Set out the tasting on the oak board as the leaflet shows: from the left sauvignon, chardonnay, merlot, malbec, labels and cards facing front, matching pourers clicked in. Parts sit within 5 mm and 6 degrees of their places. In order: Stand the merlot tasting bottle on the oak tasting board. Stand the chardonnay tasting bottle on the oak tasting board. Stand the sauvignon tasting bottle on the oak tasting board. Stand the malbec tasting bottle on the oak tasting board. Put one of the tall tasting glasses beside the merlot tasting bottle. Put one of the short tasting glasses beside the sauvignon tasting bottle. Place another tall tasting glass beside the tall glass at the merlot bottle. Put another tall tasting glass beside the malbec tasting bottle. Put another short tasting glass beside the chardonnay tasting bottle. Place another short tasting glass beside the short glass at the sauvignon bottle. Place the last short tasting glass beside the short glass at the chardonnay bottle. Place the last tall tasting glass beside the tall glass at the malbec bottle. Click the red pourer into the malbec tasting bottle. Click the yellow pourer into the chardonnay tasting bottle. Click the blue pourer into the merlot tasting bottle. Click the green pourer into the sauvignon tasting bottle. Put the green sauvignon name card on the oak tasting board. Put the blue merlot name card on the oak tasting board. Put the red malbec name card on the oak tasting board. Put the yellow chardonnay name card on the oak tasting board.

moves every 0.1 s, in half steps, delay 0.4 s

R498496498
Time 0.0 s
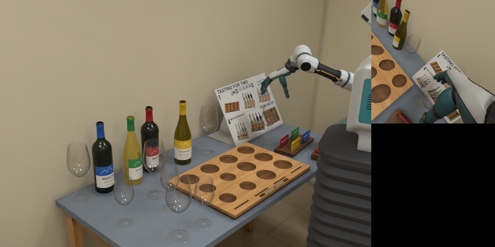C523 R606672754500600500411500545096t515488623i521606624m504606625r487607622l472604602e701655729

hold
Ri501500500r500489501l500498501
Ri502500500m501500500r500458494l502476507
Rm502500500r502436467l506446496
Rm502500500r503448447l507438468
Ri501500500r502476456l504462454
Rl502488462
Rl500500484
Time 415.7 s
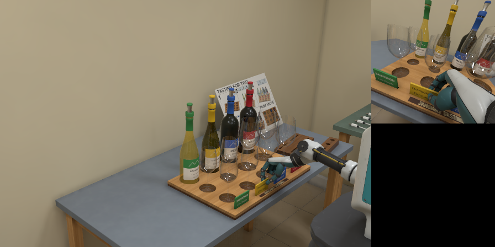C523 R584729649457589481430481569004t516542622i522561624m504560623r490540566l478539559e661684572

Rt499494501m501502501
R500494498
R500486498t500498500
R502476498502500502500m501501500
R504470498507500507500
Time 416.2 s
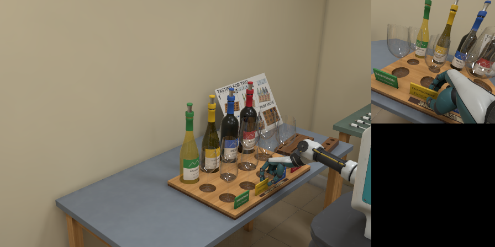C523 R584729649457589481430481569019t516531623i523565625m505565624r490540566l478539559e661684572

R508468497513500511500
R511468493515500514500
R515468490513500513500
R524456480509500511500
R535440472505500507500
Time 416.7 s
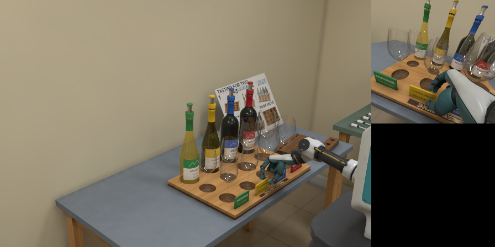C523 R584725649456588483431478569023t515528624i523566625m506567625r490540566l478539559e663683572

R540420462504500504500
R543408458
R541402458
R538404460
R532414463
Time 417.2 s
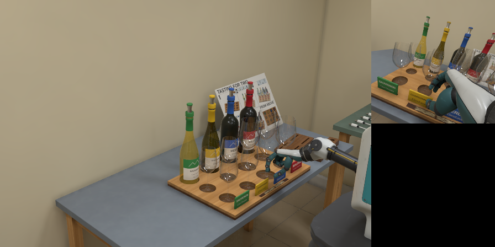C523 R589715646448585492434466567023t515528624i523566625m507567625r490540566l478539559e678683570

R525428470500498502500
R516448480
R508466485
R501484490
hold
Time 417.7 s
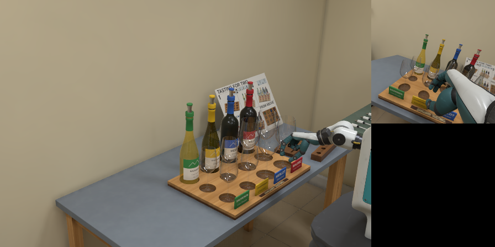C523 R600692637447585493434464566023t515528624i523566625m507567625r490540566l478539559e704664574

hold
hold
hold
hold
hold
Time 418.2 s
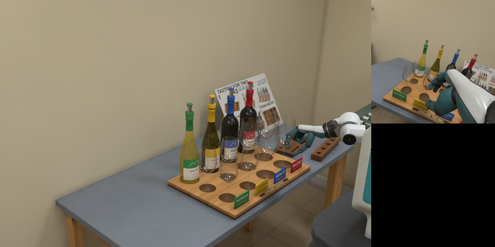C523 R602685634446584493434464566023t515528624i523566625m507567625r490540566l478539559e712648579

R498498500
hold
hold
hold
hold
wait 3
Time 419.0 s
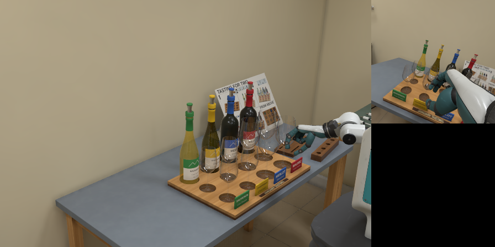C523 R602685634446584492434464566023t515528624i523566625m507567625r490540566l478539559e712648579

hold
hold
hold
hold
hold
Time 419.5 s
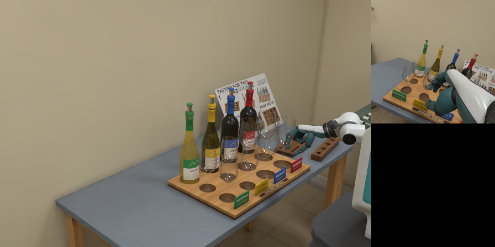C523 R602685634446584492434464566023t515528624i523566625m507567625r490540566l478539559e712648579

done
